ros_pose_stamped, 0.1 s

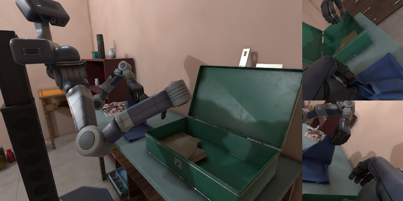R 388 -408 203, 22 41 -88, 42 78 47, 41, tips 15 19 124, 21 75 126, 4 75 125, -13 75 122, -28 77 110. L 432 -97 173, 0 -5 -100, -3 100 -5, 0, tips 16 -44 122, 21 -58 125, 5 -56 125, -12 -51 122, -27 -54 109. Base. Camera -28 -923 450, 55 79 -28, 81 -58 -3
right_pose: {position: {x: 0.3881, y: -0.4084, z: 0.2034}, orientation: {x: 0.238, y: 0.941, z: 0.234, w: 0.058}}
right_gripper: {position: 0.0409}
right_thumb: {thumb_x: 0.0147, thumb_y: 0.0191, thumb_z: 0.1243}
right_index: {index_x: 0.0213, index_y: 0.0749, index_z: 0.1257}
right_middle: {middle_x: 0.0038, middle_y: 0.0751, middle_z: 0.1253}
right_ring: {ring_x: -0.0127, ring_y: 0.0753, ring_z: 0.1219}
right_little: {little_x: -0.0277, little_y: 0.0772, little_z: 0.1096}
left_pose: {position: {x: 0.4317, y: -0.0971, z: 0.1731}, orientation: {x: 0.014, y: -1.000, z: 0.024, w: 0.000}}
left_gripper: {position: 0.0000}
left_thumb: {thumb_x: 0.0162, thumb_y: -0.0443, thumb_z: 0.1219}
left_index: {index_x: 0.0207, index_y: -0.0583, index_z: 0.1254}
left_middle: {middle_x: 0.0045, middle_y: -0.0562, middle_z: 0.1251}
left_ring: {ring_x: -0.0123, ring_y: -0.0511, ring_z: 0.1219}
left_little: {little_x: -0.0271, little_y: -0.0536, little_z: 0.1092}
base: {forward: 0.0000, left: 0.0000, turn_left: 0.000}

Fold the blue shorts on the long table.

right_pose: {position: {x: 0.3880, y: -0.4085, z: 0.2034}, orientation: {x: 0.238, y: 0.941, z: 0.234, w: 0.058}}
right_gripper: {position: 0.0411}
right_thumb: {thumb_x: 0.0149, thumb_y: 0.0192, thumb_z: 0.1243}
right_index: {index_x: 0.0213, index_y: 0.0746, index_z: 0.1256}
right_middle: {middle_x: 0.0038, middle_y: 0.0748, middle_z: 0.1253}
right_ring: {ring_x: -0.0127, ring_y: 0.0751, ring_z: 0.1219}
right_little: {little_x: -0.0276, little_y: 0.0770, little_z: 0.1095}
left_pose: {position: {x: 0.4317, y: -0.1195, z: 0.1686}, orientation: {x: 0.014, y: -1.000, z: 0.000, w: -0.002}}
left_thumb: {thumb_x: 0.0186, thumb_y: -0.0663, thumb_z: 0.1109}
left_index: {index_x: 0.0199, index_y: -0.0413, index_z: 0.1185}
left_middle: {middle_x: 0.0048, middle_y: -0.0489, middle_z: 0.1217}
left_ring: {ring_x: -0.0123, ring_y: -0.0515, ring_z: 0.1219}
left_little: {little_x: -0.0270, little_y: -0.0536, little_z: 0.1092}
base: {forward: 0.0000, left: -0.0002, turn_left: 0.000}
